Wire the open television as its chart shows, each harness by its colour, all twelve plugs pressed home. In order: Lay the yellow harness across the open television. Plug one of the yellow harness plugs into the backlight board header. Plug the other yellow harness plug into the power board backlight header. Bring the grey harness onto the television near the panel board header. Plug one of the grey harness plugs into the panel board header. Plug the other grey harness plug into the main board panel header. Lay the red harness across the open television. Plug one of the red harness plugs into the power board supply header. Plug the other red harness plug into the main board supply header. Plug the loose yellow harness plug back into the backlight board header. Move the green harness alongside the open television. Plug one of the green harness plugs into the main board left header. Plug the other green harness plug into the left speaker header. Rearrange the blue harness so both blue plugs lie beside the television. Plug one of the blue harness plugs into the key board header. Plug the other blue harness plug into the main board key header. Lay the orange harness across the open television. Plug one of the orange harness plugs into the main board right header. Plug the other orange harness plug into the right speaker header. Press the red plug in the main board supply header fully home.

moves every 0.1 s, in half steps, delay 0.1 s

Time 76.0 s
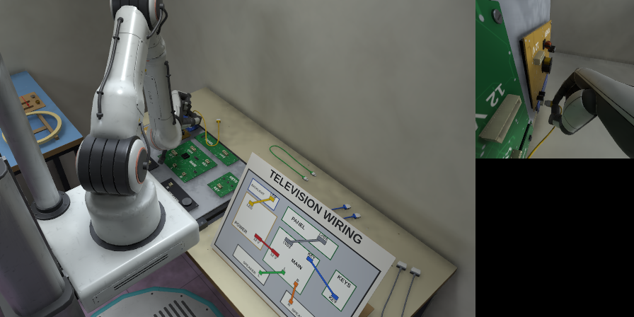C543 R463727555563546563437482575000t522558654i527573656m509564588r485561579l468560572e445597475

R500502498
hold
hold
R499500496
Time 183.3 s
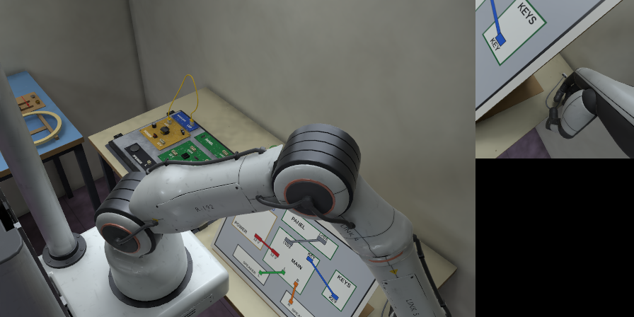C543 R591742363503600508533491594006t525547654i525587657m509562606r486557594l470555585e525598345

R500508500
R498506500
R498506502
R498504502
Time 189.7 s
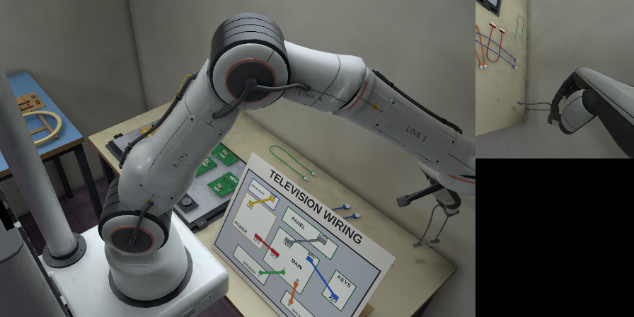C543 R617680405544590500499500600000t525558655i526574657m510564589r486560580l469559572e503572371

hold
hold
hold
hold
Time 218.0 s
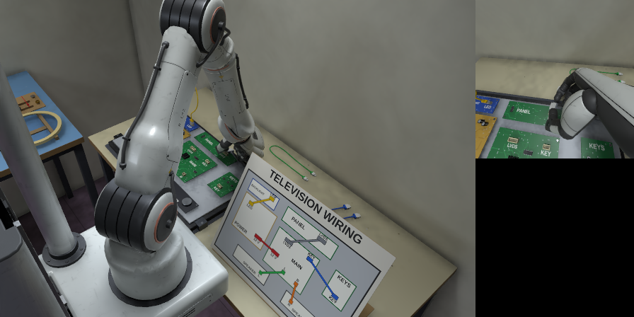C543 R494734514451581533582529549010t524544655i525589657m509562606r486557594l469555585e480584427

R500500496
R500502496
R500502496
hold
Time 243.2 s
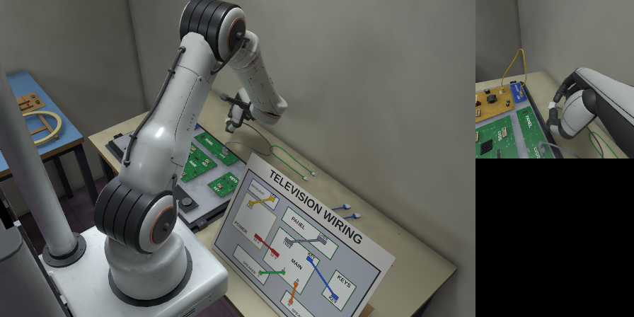C543 R492715528454587517506484598008t524545655i526584657m509564589r486561579l469560572e489588427

R455486455494436503500
R456494449492434503500
R458502445492436503500
R463516441490436501500
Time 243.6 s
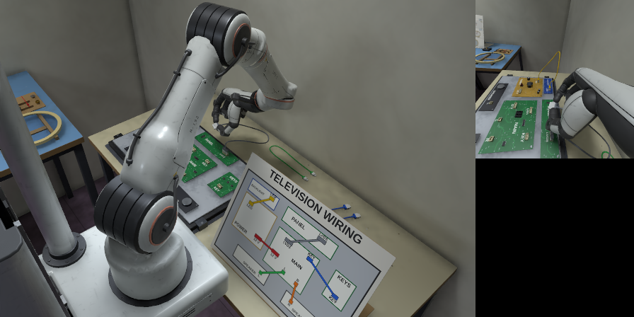C543 R482714517452587490460489591008t524545655i526584657m509564589r485561579l469560572e491593430

R467532440486436500500
R472546444486442500500
R478556449488448499500
R484556460490462499500
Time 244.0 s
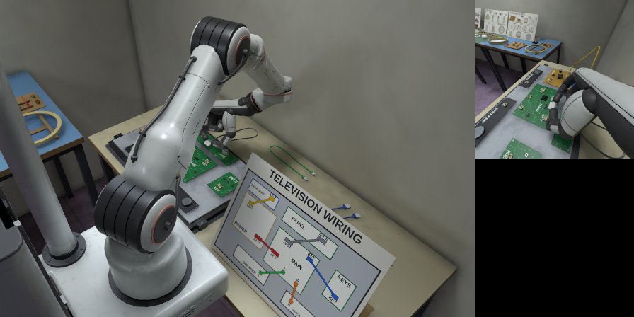C543 R477724503464586463425497566008t524545655i526584657m509564589r485561579l469560572e491604439

R491548475494478499500
R497534488498490500500
R498522496
R498508498500500498500
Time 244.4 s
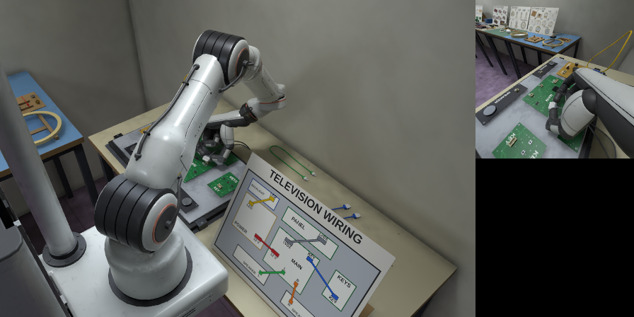C543 R476732500469585457419499558008t524545655i526584657m509564589r485561579l469560572e491611443

hold
hold
R500498498
Rt501505498
R498502500t501504498i500496498
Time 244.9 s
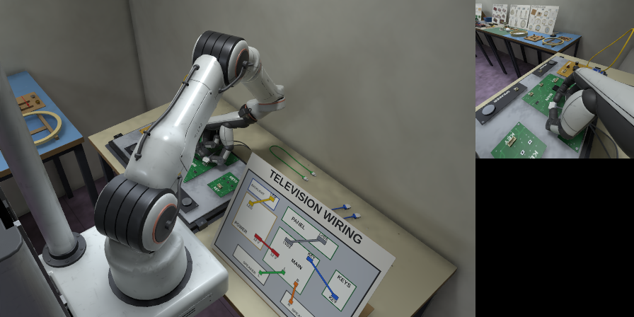C543 R476733500469585457419500558008t524545655i526584657m509564589r485561579l469560572e491611443

R498506500i500497499m500500502r500500501l501499501
R498506500t501504499m500499503r500499502l501499502
R498506498t501503499m500499503r500499503l501499503
R498506498m500499503
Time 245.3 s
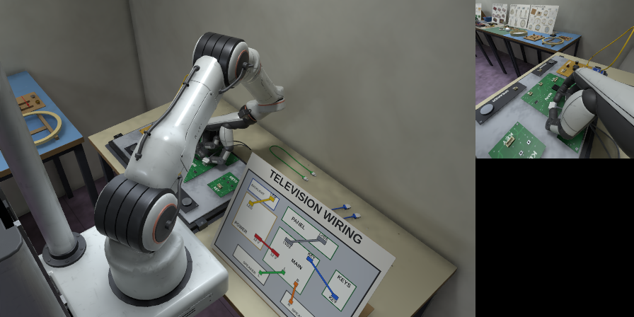C543 R476734500469585457419500558007t525545654i525585657m509563591r486560581l469559574e491612444

R500508498500498500500i500498499m500500503r500499502l501499502
R500510498m500500503r500499502l501499502
R500512498500498500500r500499502
R500514498t498502500m500500502
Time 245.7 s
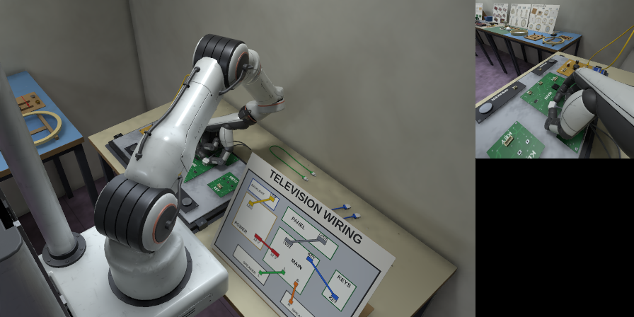C543 R476735501470585457418500557007t527545654i525585657m509563594r486559584l470558576e491614444

R498514498r500500501l500500501
hold
hold
Rr500500501l501500501
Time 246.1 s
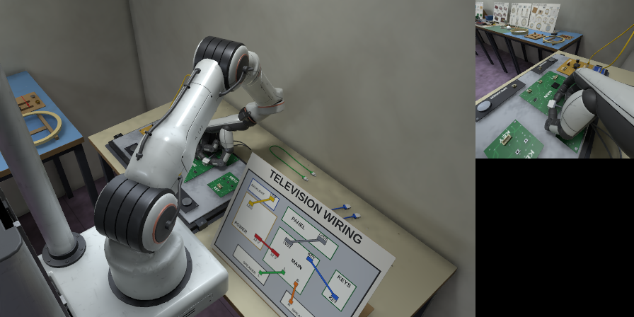C543 R476737501470585457418500557008t526544654i525585656m509563596r486559586l469557578e491615445

Rm500499501
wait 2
Rt499506499i501496499
R500502496t499508498i501494498m500501497r500500498l500501498
Ri501493498m500500496r500501496l500501497
Rm500500496
Rm500501496r499501496l500501497
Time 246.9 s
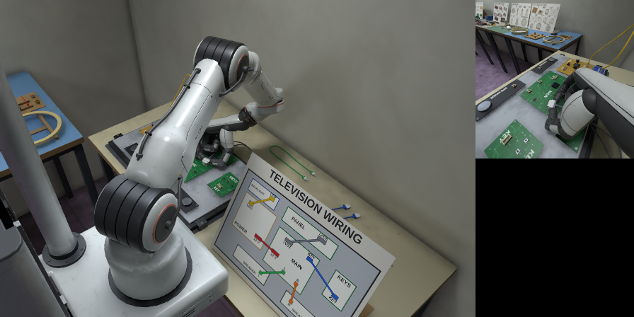C543 R476737501470585457418500557007t526545654i525585656m509562594r486560583l469558576e491615445

hold
R498500496t499509497i502492497
R498492496t499514495i502488495
R498482498t500514494i502487494m500501499r500501499l501500499
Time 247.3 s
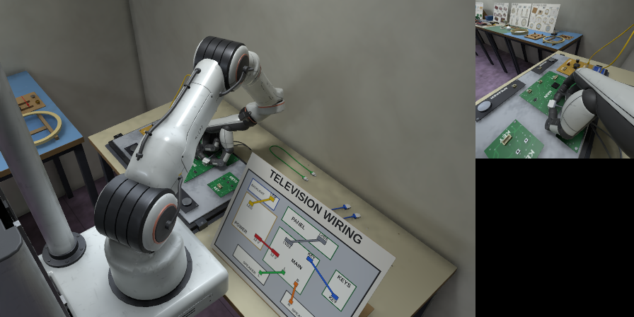C543 R476736501470585457418500557008t525545654i526585657m509563590r485560580l469559573e491614444

R494466499506502499500t501512495i502488494
R486452500514502500500t501508497i501492496m500501498r500501499
R472446501526506501500t501507498i501492497m500500499
R457448503536510500500t501506498i501493497
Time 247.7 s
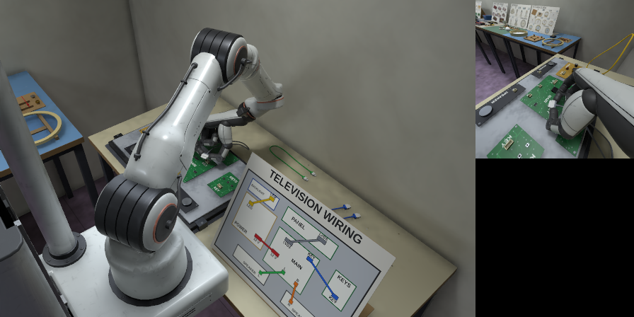C543 R474729502470588464419496558008t524545654i525585657m509565589r486561580l469559572e489603440

R451450504543512497500t501507498i501492497
R451454504547512493500t501507497
R459462503548512489500t501509497i502491496
R463466506546514485500t501510496i502489495
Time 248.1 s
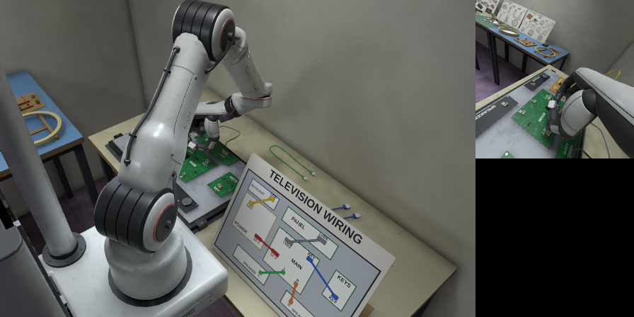C543 R464720505471595492423481560008t524545655i525585657m509564589r486561580l469559572e483589431

R471474507542514483500t501511495i502488494
R477482509539514480500t501513495i502487494
R483488510535514478500t502514495i503486493
R487492511533512476500
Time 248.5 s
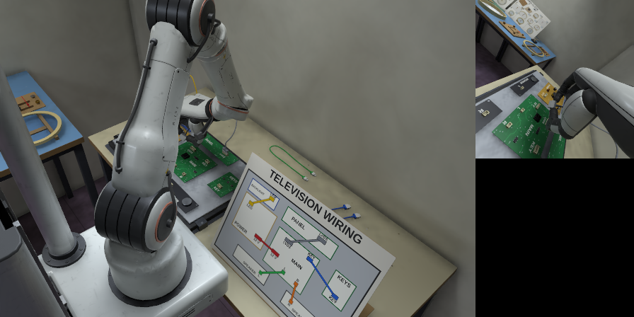C543 R458714509487595529426471561007t524546654i525585657m509564589r486561580l469559572e473575419

R491496509529512473500
R495500509528514471500
R499506510524514471500
R503510512522514470500
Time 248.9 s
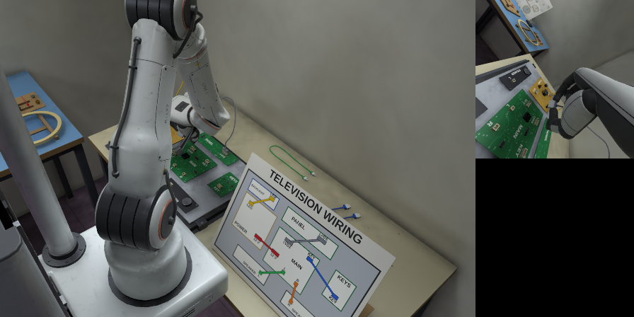C543 R457713513510587549427473563007t524546654i526585657m509564589r486561580l469559572e466572417

R507514513518514468500
R509518513516514468500
R513522514514514465500
R516526516512516463500
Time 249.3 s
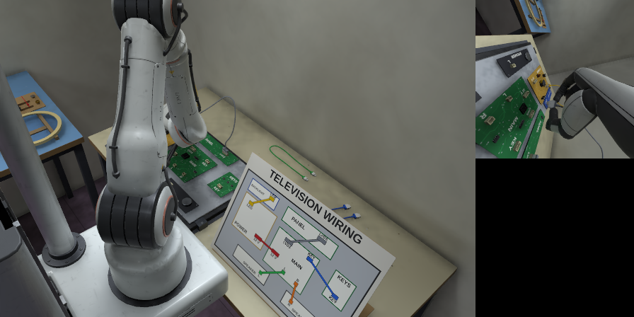C543 R460717516535575556429482568007t524546654i526585657m509564589r486561580l469559572e460575423

R517528514510518463500
R517532512508518463500
R513534508506514468500
R509532505505508478500
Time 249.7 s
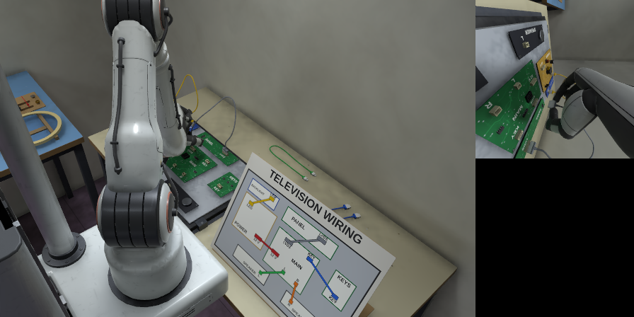C543 R465722519558561554435495575007t524546654i526585657m509564589r486561580l469559572e453581430

R506526503503504488500
R502520500
Rt502512495i501488494
R498502500t502508497i501492496r500501499l500501499
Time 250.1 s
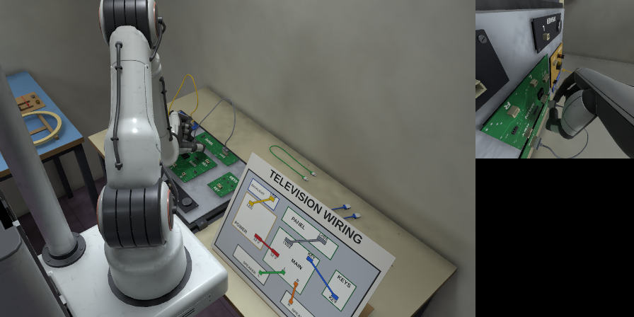C543 R467728519566554553438500578007t524546654i526585657m509564589r486561580l469559572e449589437

R498498500500500500500t502506498i501493497
hold
Rl501500500
R500500498502498500500t500507497
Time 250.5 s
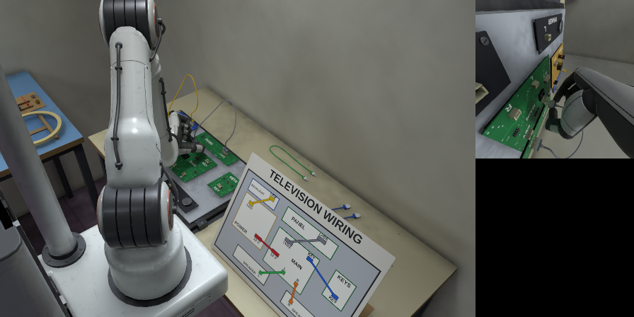C543 R466728519566554553438500578008t525545655i525585657m509564589r486562579l468560572e449589437

R496500498506496503500i501492496
R494500497508494503500
R493500495508494503500
R494502495506496503500
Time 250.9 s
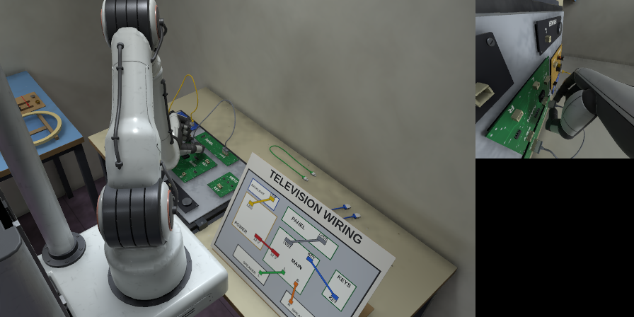C543 R465729519563553557435496576008t524545654i525585657m509564589r486562579l469560572e450590439

R498504498504498500500
R502504500
hold
R500498498
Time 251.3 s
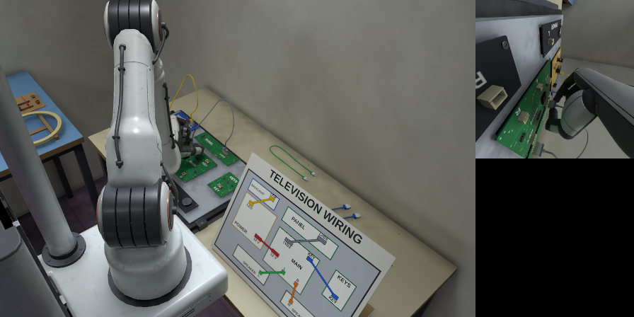C543 R465730519562552559434494575008t524545654i525585657m509564589r486562579l469560572e450592440

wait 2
R500500498
R500500496500502500500t501508497
R500502496
R500502498
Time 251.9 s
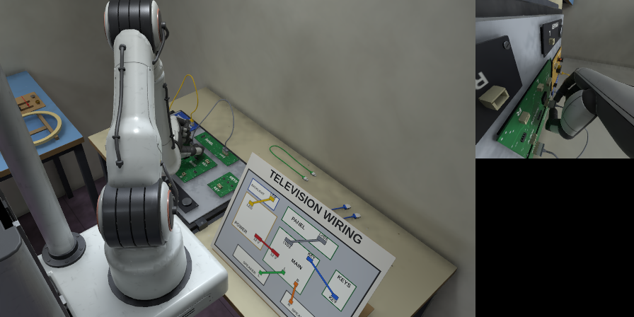C543 R465730519563552558435494575008t524545654i525585657m509564589r486562579l469560572e450592440

R500504498
R500504498
Rt501509497i502491495
Rt502511497i502489495
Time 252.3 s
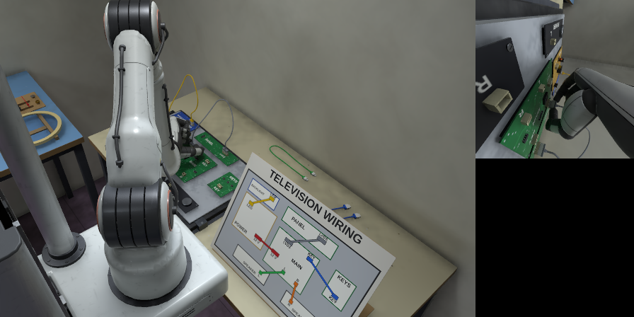C543 R465730519563552558435494575008t524545654i525585657m509564589r486562579l469560572e450593441

Rt502512496i502488494
Rt502514495i502487494
Rt503516493i503485492
R500502498t503517493i503484492
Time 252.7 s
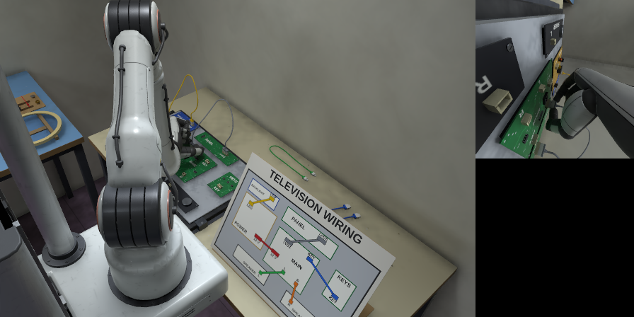C543 R465731519563552558435494575008t523545654i525584657m509564589r486562579l469560572e450593441

hold
R498500498
R498502498
hold
